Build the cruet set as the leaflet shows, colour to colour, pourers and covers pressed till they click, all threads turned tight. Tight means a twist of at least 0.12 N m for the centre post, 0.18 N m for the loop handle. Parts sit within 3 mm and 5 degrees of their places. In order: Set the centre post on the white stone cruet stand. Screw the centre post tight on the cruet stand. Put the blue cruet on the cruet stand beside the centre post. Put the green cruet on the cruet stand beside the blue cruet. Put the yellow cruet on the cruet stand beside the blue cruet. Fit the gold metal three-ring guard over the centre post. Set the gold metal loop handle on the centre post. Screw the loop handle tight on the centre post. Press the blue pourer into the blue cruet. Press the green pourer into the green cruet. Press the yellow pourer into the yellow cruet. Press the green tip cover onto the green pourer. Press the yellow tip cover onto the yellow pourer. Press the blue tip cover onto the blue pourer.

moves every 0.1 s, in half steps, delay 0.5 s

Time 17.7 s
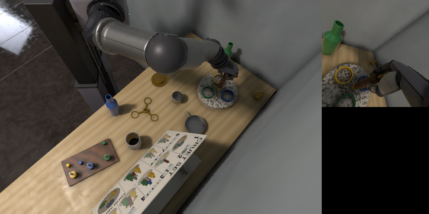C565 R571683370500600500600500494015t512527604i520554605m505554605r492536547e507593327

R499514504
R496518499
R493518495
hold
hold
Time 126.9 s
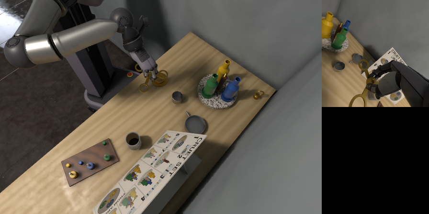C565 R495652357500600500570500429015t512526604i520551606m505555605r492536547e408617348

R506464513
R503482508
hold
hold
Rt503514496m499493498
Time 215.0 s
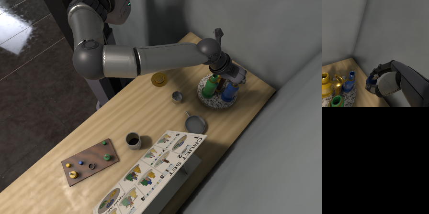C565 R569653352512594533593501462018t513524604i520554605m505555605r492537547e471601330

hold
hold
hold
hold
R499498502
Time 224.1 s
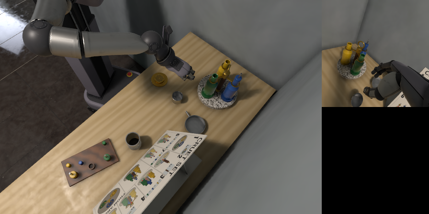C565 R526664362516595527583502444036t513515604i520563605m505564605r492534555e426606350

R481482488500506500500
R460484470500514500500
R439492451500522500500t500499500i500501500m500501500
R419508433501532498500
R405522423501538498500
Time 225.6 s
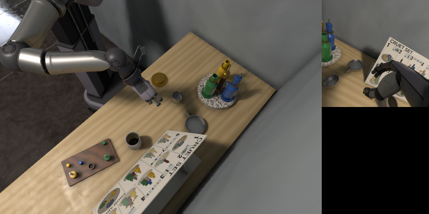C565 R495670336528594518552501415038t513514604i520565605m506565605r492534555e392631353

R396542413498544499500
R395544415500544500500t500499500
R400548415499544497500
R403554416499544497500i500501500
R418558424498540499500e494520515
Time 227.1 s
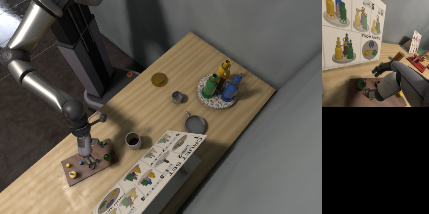C565 R446698293535593493481500402041t513513604i520567605m506566605r492534555e377649367

R506512500
R513526501t500502500i500497500m500498500
R517538500t500505500i500498500m500497499
R520544499t500503500i500497500m500497500
R518542498t500503500i500499500e521512491
R515536499t500509499i499495500m500496499r500500499
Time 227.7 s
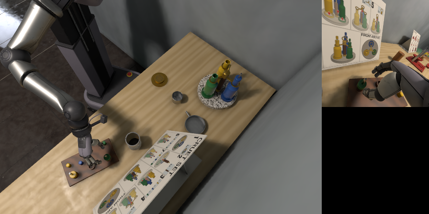C565 R447699293535593493481500402041t513513604i520567605m506566605r492534555e377649367

R509522499t500502500i500499500m500499500r500499500
R506510500t500508499i500496500m500495499r500500499
Rt500496501i501500500m500500501r500500501
Rt500501500i500497500m500497500
Rt500502500i500496500m500496500
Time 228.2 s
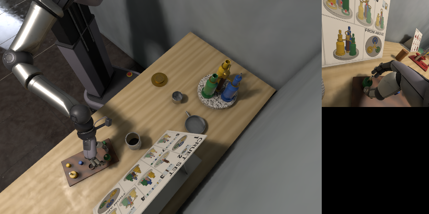C565 R450706292535593493481500402035t513516604i520564605m506563605r492534555e381650365

Rt500504500m500495500
Ri500496500m500496500
Rt500498500i500496500m500501500
Ri500496500
Ri500495500
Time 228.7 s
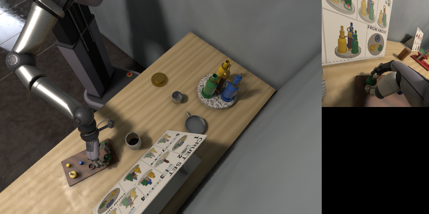C565 R450709292535593493481500402027t513520604i520560605m506559605r492534555e381651364

Rt500508499i500499499m500496499r500500499
Rt501514497i499497499m499493498r500500497
Rt501511498i499499499m500495499
Rt501508498i499496499
Rt501509498i499495499m500495499r500500498
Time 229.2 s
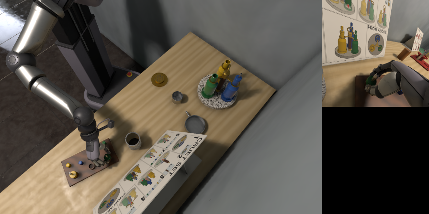C565 R450709292535593493481500402024t513520604i520554605m506558605r492534556e381651364

Rt501511497i499494498m500494498r500500498
Rr500500498
Rt501512497i499493498m500494498r500500498
Rr500500498
hold
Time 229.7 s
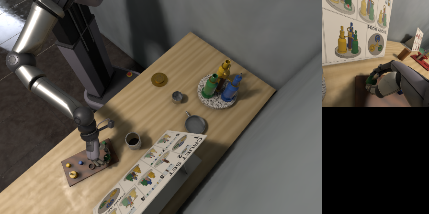C565 R450709292535593493481500402020t513523604i520555605m506556605r492534553e381651364

Rr500501498
hold
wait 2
R502500501i500494499r500501499
hold
hold
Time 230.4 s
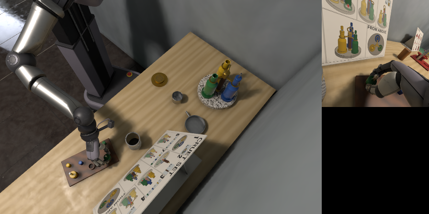C565 R450709292535593493481500402019t513523604i520554605m506555605r492535548e381651364

hold
R502484501
R504466501
R505438504500494500500
R510416508500488500500e485480501
R523396517500480500500e488478498
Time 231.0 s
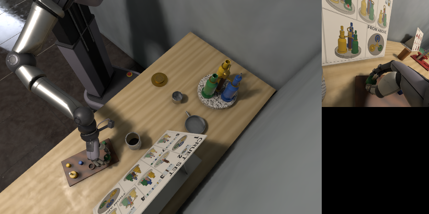C565 R450709292535593493481500402019t513523604i521554605m506555605r492536547e381651364

R542384529500474500500e494476493
R565388544500468500500e503474486
R583400557500466500500e514472480
R599420567500464500500e528466470
R608436575500466500500e536464467
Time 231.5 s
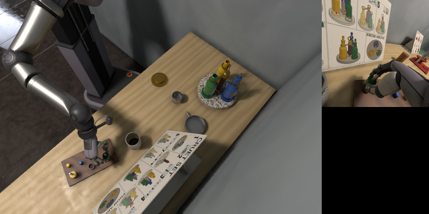C565 R452697293536593495486500401019t513523604i521554605m506555605r492536547e379647364

R615452580500466500500e546458462
R619464581500466500500t502514496i498493497m499493497
R620470584500464500500t502516495i498492497m499492497
R620474584500464500500t502518495m499491497
R620474584500464500500
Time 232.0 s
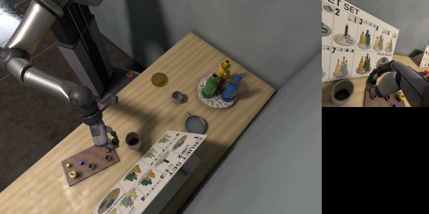C565 R468678303536593503508500400019t513523604i521554605m506555605r492536547e382642360

R620474584500466500500
R620474584500466500500
R620476584500466500500
R620476584500466500500
R620476584502466501500
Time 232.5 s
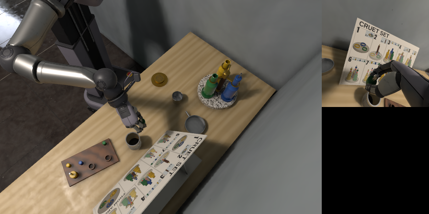C565 R492672319534593511532500405019t513523604i520554605m505555605r492536547e395629352

R622476585503464499500
R622474585501464498500
R621476587501464498500
R621476587500466500500
R621480587500466500500t500517495
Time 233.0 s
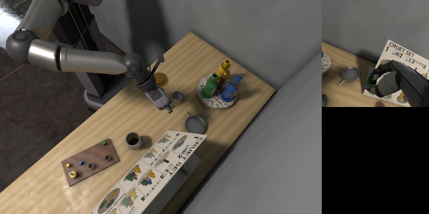C565 R516668336530594518553500415018t513524604i520554605m505555605r492536547e416610349

R619486586501466498500
R611496579499468497500
R596508568499472497500
R569518550499480497500
R543524533
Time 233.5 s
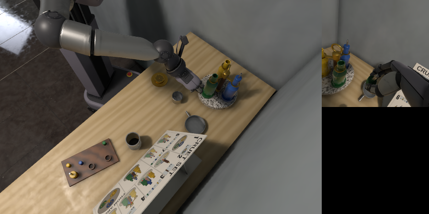C565 R540663352524594526572501430019t513524604i520554605m505555605r492536547e440601355

R521518519t500514496i499493498m500493497
R509510510500498500500t500512497i499494499m500494498
hold
R500500504500500500500
hold
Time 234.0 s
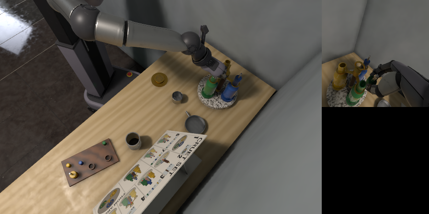C565 R558665364520593529583500444019t513523604i520554605m505555605r492536547e456605363

hold
R496504505498500499500
R495512509496500499500
R495520509
R495520507496500499500
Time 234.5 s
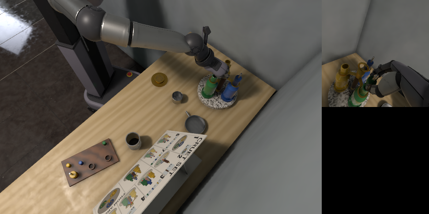C565 R559667365520593530583500445019t512523605i520554606m505555605r492536547e458606364

R496516505
hold
hold
hold
R499498502
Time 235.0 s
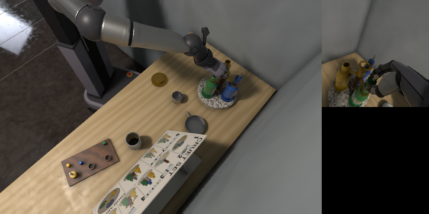C565 R559669366520594528583499445019t512523605i520554606m505555605r492536547e458606364

hold
R499498502t501514496i499493498m500493497
R499506502t501516495i499492497m500492496
R499512502t501517495i499491497m500491497
R499518502t501518495m500491497
R502518501
R502520501t501519494
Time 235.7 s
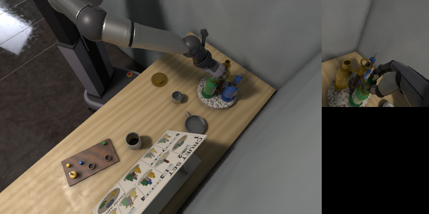C565 R558671366520594528583498445019t512523604i520554606m505555605r492536547e458607364

R502524501499500502500t502521493i499490497m500490496
R502524501t502524491i498489496m500489495
Ri498488496m500488495
R502512501
R499502502m499489496
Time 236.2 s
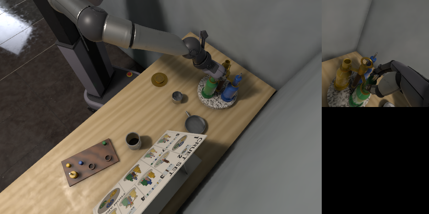C565 R559672366521594528583498445018t512523605i520553605m505554605r492536547e459608364

R499492502
R499486504
R499484504
Rt501521493i498490497m500490496
Rt501517495i499492498m500491497
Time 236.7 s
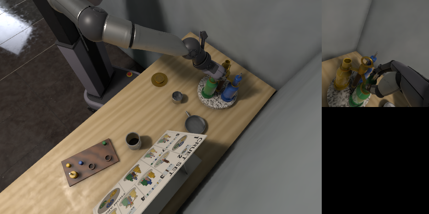C565 R559673366521594528583498445018t513523604i520553605m506554604r492536547e459608364

hold
hold
hold
hold
hold
